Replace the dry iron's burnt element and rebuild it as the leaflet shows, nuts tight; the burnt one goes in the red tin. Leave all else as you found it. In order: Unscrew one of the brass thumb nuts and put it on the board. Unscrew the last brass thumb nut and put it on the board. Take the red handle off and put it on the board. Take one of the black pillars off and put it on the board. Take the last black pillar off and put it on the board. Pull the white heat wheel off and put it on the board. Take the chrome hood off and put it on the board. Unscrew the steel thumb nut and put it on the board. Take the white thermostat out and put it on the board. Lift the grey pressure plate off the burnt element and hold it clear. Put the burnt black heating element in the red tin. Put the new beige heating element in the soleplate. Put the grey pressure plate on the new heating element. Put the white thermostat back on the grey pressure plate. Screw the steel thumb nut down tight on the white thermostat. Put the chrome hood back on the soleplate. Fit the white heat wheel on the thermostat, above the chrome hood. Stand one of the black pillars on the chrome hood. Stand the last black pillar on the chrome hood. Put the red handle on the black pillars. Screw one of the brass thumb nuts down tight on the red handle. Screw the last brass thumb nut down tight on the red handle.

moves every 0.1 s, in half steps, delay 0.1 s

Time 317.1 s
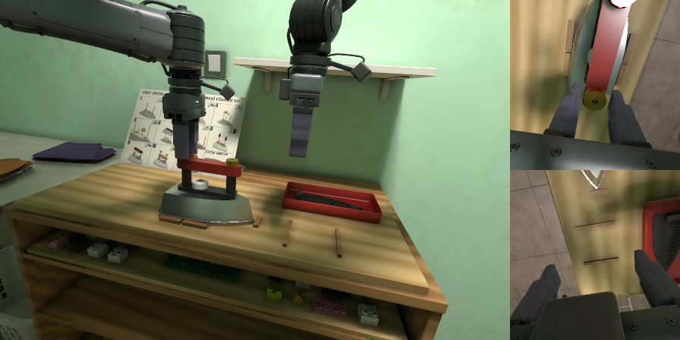C518 R526527374500600500522500598094e589427349 L467539394500600500489500401035e410475338

L502500500500384500500e500500498
L500500500500384500500e500500500
L500500502500390500465e502500500
L500500500500430500500
L500500498500476500500
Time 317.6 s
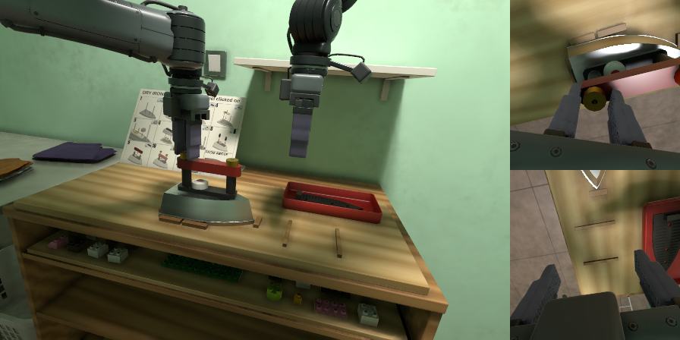C518 R526527374500600500522500598094e589427349 L467540394500600500581500441035e411475339

L500500500500496500500
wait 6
L500502498
hold
hold
L500502498500550500500
L500502498500600500500
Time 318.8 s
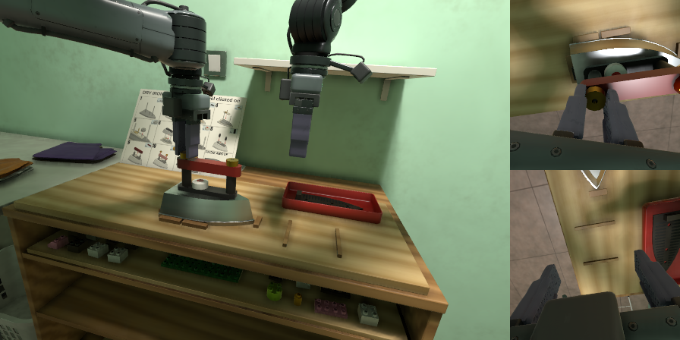C518 R526527374500600500522500598094e589427349 L467539394500600500583500445024e411475339

L500502498500616500500
L500502498500618500500
L500502498500620500500
L498502498500618500500
L498502500500618500500
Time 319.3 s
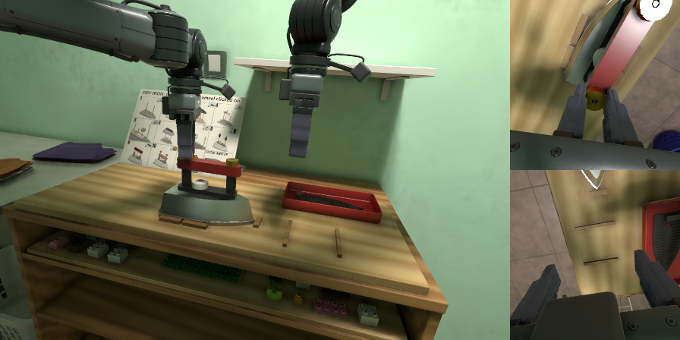C518 R526527374500600500522500598094e589427349 L467539394500600500494500400024e404475336

L498502500500618500500
L500502500500618500500
L500502500500618500500
L500502502502618500500
L500502502502618500500
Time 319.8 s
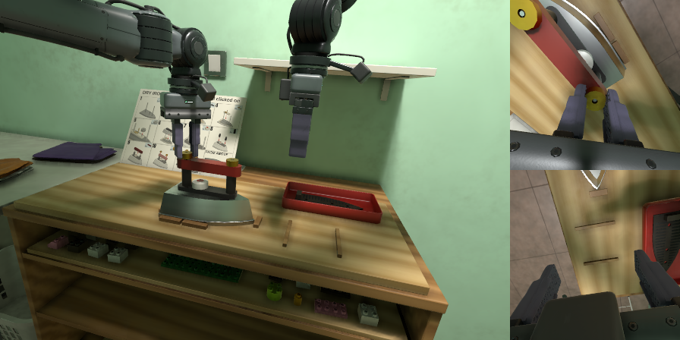C518 R525527374500600500522500598094e589427349 L467540394500600500408500461024e400475334

L500502502500620500500
L502502502500620500500
L502502502500618500500
L502502502500618500500
L502502502500618498500
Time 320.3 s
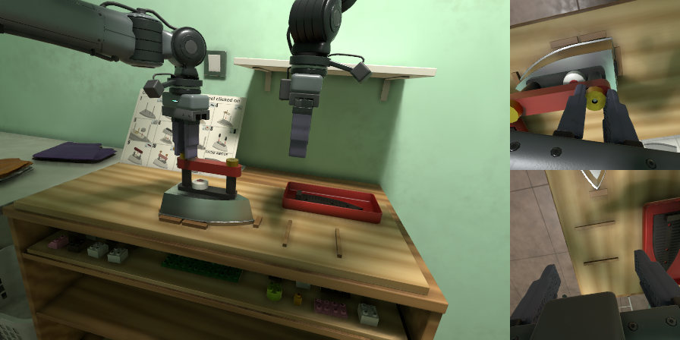C518 R525527374500600500522500598094e589427349 L467540394500600500425500567024e400475334

L504502502500618498500
L504502500500618500500
L504502500500618500500e512500531
L504502500500618498500
L504502500500618498500
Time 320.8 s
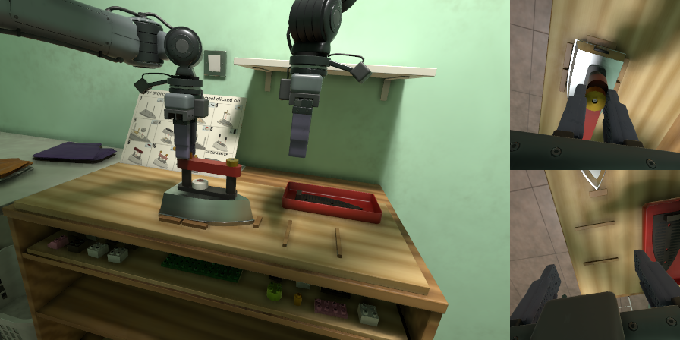C518 R525527374500600500522500598094e588427349 L467540394500600500527501596024e403475339

L504502498500618498500
L504502498500618500500e500500522
L502502498500620500500e498500506
L502502498500620498500e498502504
L502502498500618498500e498502502
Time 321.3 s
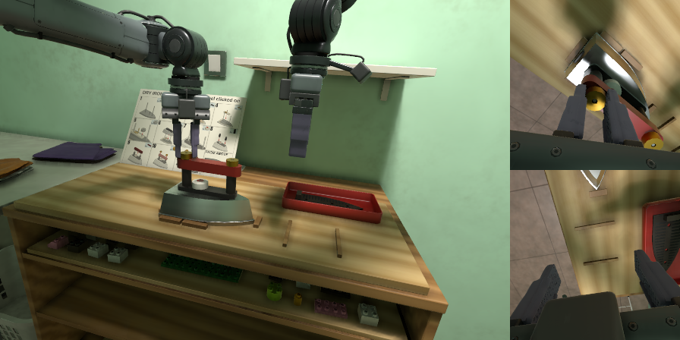C518 R526527374500600500522500598094e588427349 L467540394499600500599501517024e405475344

L502502498500618500500e496500502
L500502498500616500500e496498502
L500502498500606500511e496498502
L500502498500566500500
L500502498500516500500
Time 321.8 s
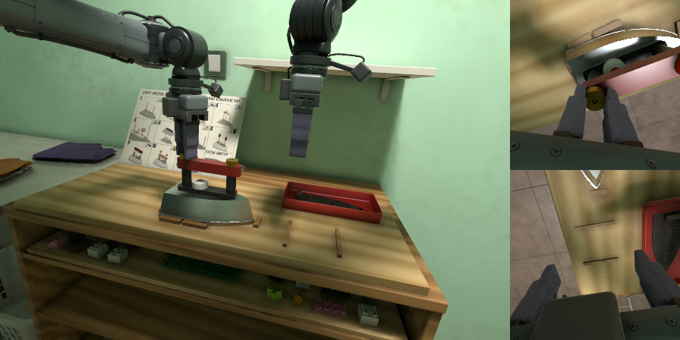C518 R526527374500600500522500598094e589427349 L467540394500600500561500421024e405475345

L500502498498456500500
L500502498500408500500
L500502500500388500500
L500500502500384500500
L500498500500382500500
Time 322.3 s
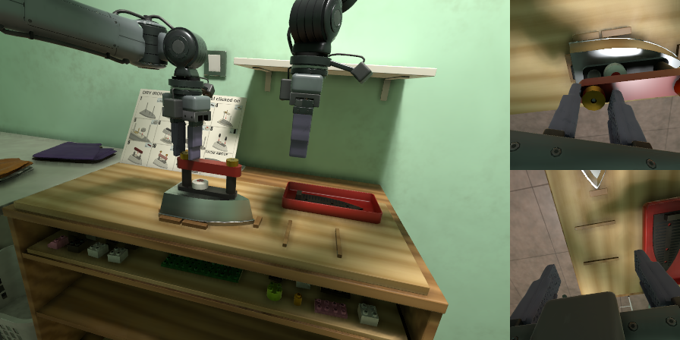C518 R526527374500600500522500598094e589427349 L467540394500600500590500457035e404475341

L500498500502382500500
L500500500502384500500
L500500500500384500500
L500500500500384500500
L500500500502384500500
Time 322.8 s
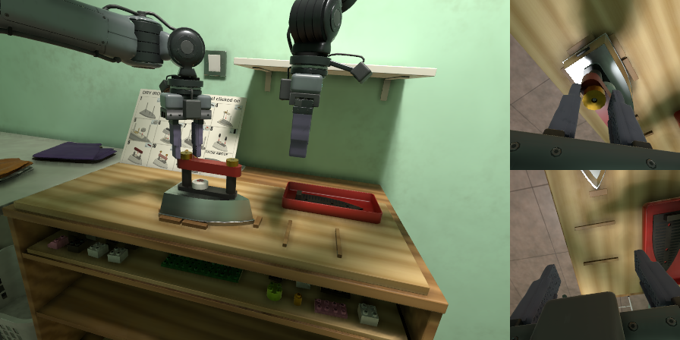C518 R526527374500600500522500598094e589427349 L467540394500600499570500571035e401475335

L500500502502384500500
L500500500500384500500
L500500500500384500500
L500500500500384500500
L500500502500382500500
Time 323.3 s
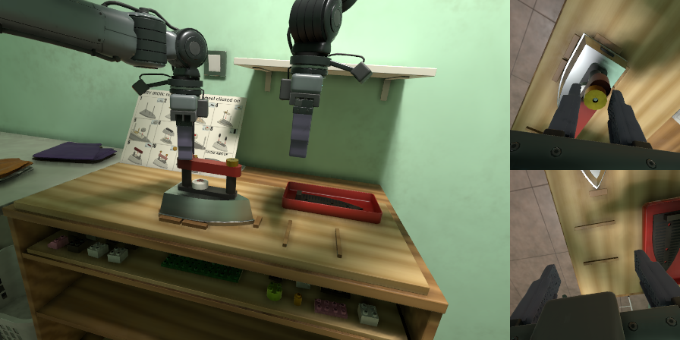C518 R526527374500600500522500598094e589427349 L467540394500600500477500597035e400475334

L500500500500382500500
L500500500500384500500
L500500500500384500500
L500500500500384500500e523500512
L500500500500384500500
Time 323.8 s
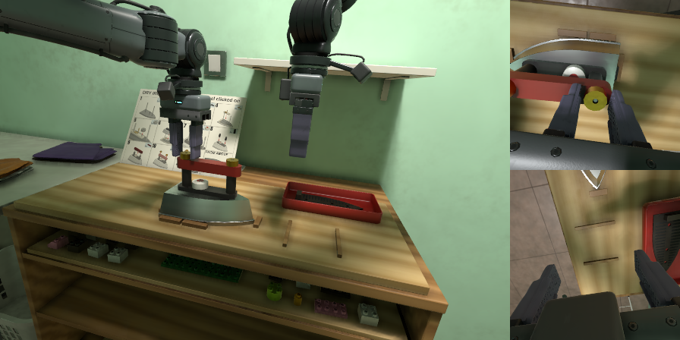C518 R526527374500600500522500598094e589427349 L467540394500600500402500521035e402475335

L500500500500384500500
L498500500500384502500
L500500500500384502500
L502500500500384500500e518500505
L500500500500384500500e502500500
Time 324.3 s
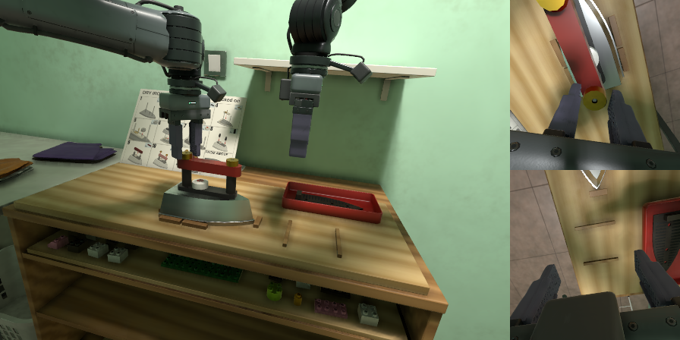C518 R526527374500600500522500598094e589427349 L467540394500600500447500415035e411475338

L496502500500384500500e500500502
L500500500500384500500e500500502
L502500498500382500500e500500502
L500500500500382500500e500500500
L500500500500390500465e502500498
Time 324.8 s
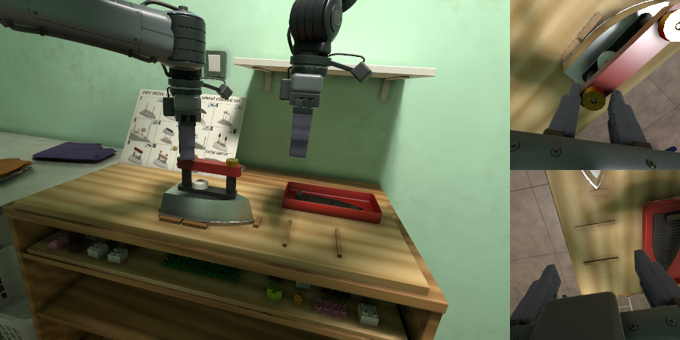C518 R526527374500600500522500598094e589427349 L467540394500600500543500410035e411475338

L500500500500432500500
L500500500500476500500
hold
hold
hold
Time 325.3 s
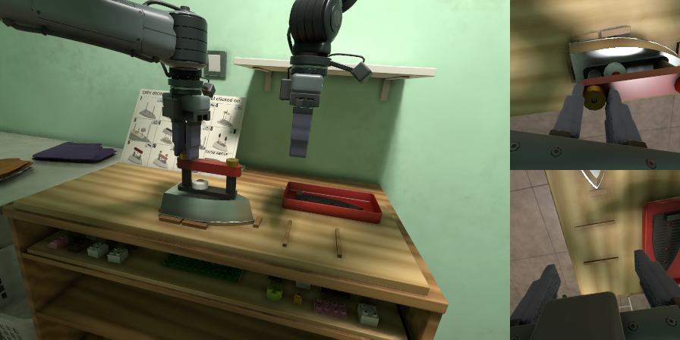C518 R526527374500600500522500598094e588427349 L467540394500600500583500445026e412475338

hold
hold
L502500500500550500500
L502500500500600500500
L502500500500616500500
L502500500500616500500
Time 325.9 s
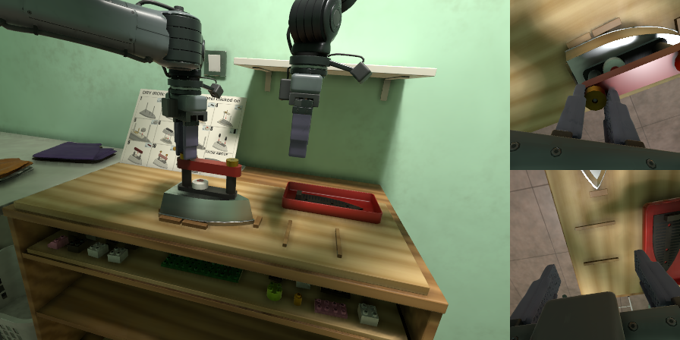C518 R525527374500600500522500598094e588427349 L467540394500600500557500418026e408475337

L502500500500616500500
L502500500500618500500
L502500500500616500500
L502500500500616500500
L502500500500616500500
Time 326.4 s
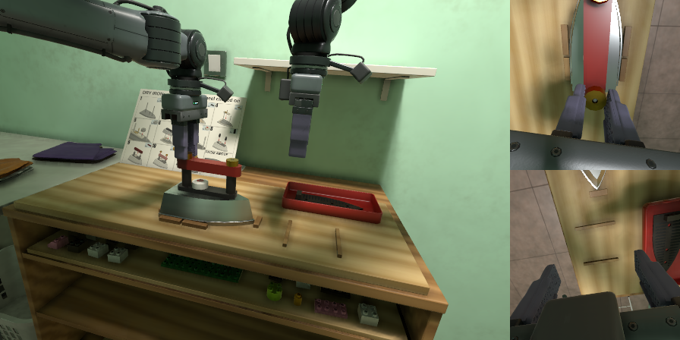C518 R525527374500600500522500598094e588427349 L467540394500600500451500413026e402475335

L502500500500618500500
L500500500500618500500
L500500500500616500500
L500500500500616500500
L502500500500616500500
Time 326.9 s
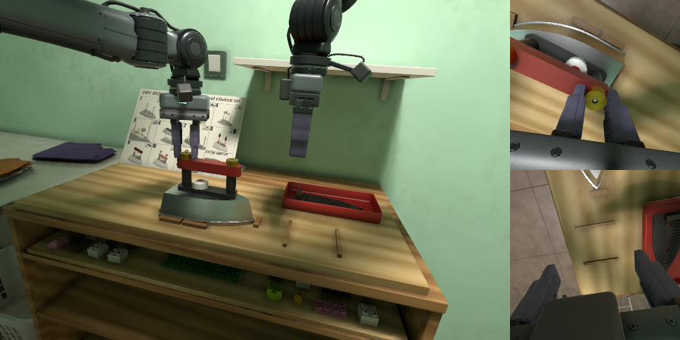C518 R526527374500600500522500598094e589427349 L467540394500600500400500506026e400475334

L502500500500616500500
L502500500500616500500
L502500500500616500500
L502500500500612500500
L502500500500584500500
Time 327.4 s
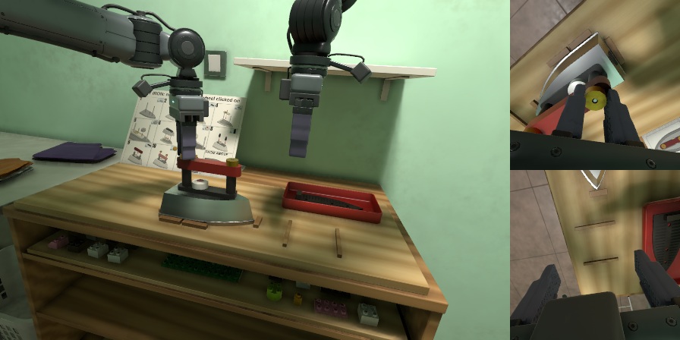C518 R526527374500600500522500598094e588427349 L467540394500600500472500596026e401475336

L502500500500554500500
L502500500500540500500
L502500500500538500500
L502500500500538500500
L502500500500544500500e507502517
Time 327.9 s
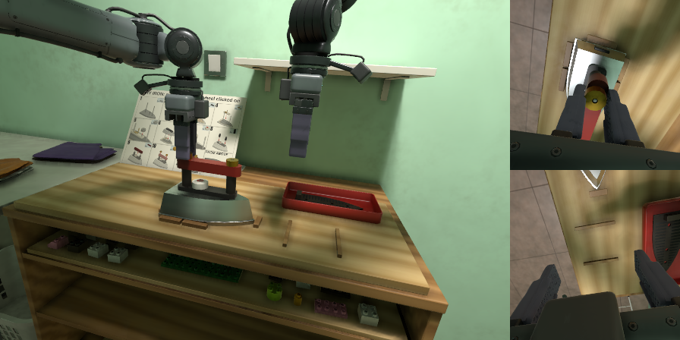C518 R526527374500600500522500598094e588427349 L467540394500600500519500598026e402475338

L502500500500572500500
L502500500500600500500
L502500500500614500500
L502500500500618500500e503498520
L502500500500618500500e499500508
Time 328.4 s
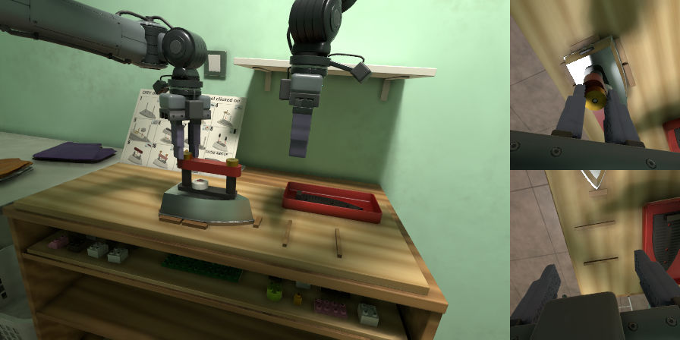C518 R526527374500600500522500598094e589427349 L467540394500600500582500558026e405475344

L502500500500612498500e498500502
L500500502500584498500e498500500
L502500502500554500500e498500500
L502500500500498500500e500500500
hold
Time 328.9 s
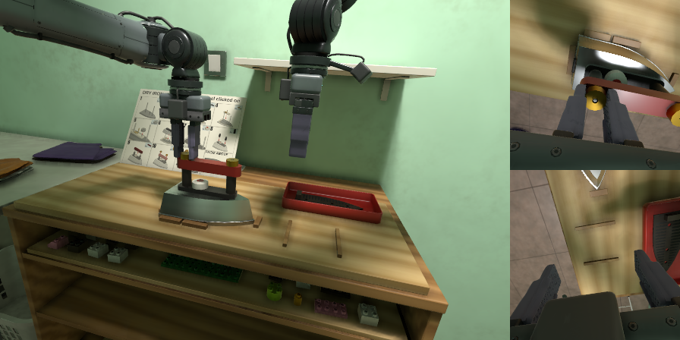C518 R526527374500600500522500598094e588427349 L467540394500600500597500475024e405475345

hold
hold
hold
L502500500500514500500
L502500500500532498500e496500502
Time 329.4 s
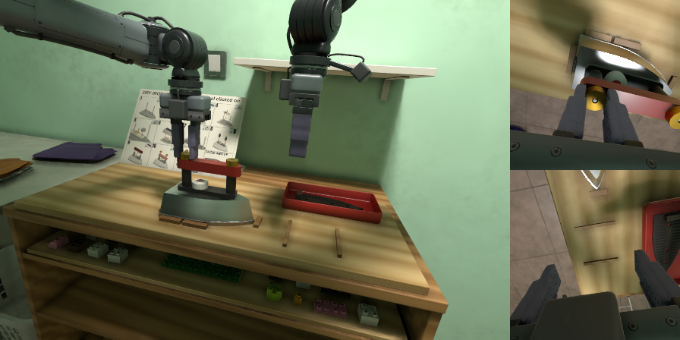C518 R525527374500600500522500598094e588427349 L467540394500600500598500482024e405475345

L502500500500542498500e494500498
L502500498500542500500
L502500498500528500500
hold
hold
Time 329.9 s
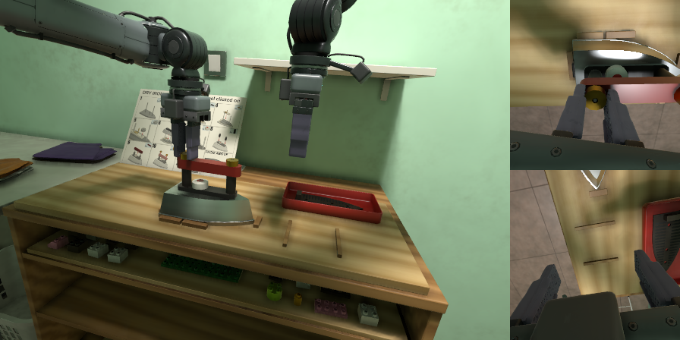C518 R526527374500600500522500598094e588427349 L467540394500600500590500456025e405475346

L502500500500502498512
hold
L502500500500502500500
hold
hold
